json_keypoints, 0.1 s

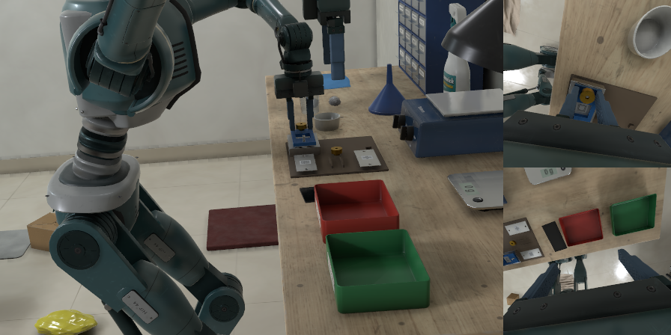R 411 -283 295, 0 0 -100, 0 -100 0, 110. L 376 188 52, 0 0 -100, 100 5 0, 31. Base. Camera 292 -1444 549, -2 94 -34, 100 0 -8
{"right": {"points": [410.6, -283.5, 414.6, 410.6, -218.5, 294.6, 410.6, -348.5, 294.6]}, "left": {"points": [375.9, 188.2, 172.4, 401.6, 189.5, 52.4, 350.5, 186.9, 52.3]}, "base": [0.0, 0.0, 0.000]}

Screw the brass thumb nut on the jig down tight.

{"right": {"points": [410.7, -283.6, 414.4, 410.8, -218.6, 294.4, 410.8, -348.6, 294.4]}, "left": {"points": [376.1, 188.0, 172.8, 397.6, 202.1, 52.9, 355.0, 174.0, 52.8]}}
